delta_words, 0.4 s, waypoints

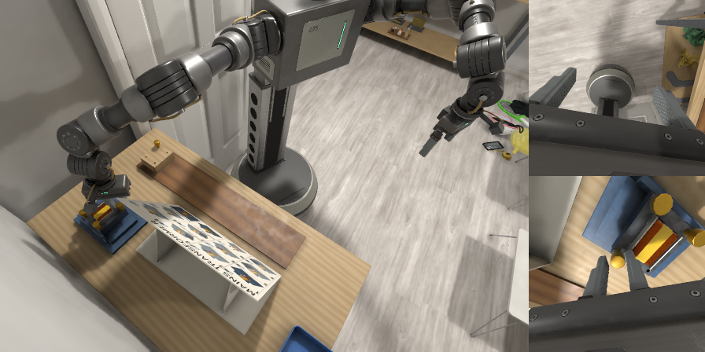R -391 803 433, 0 100 0, -98 0 -19, 25. L 559 621 572, 0 100 0, -84 0 -55, 110. Base. Camera 901, 5 82 57, 100 -7 0

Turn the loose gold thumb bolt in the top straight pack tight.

R near 1 ccw 11 close 25 L right 0 B500500500
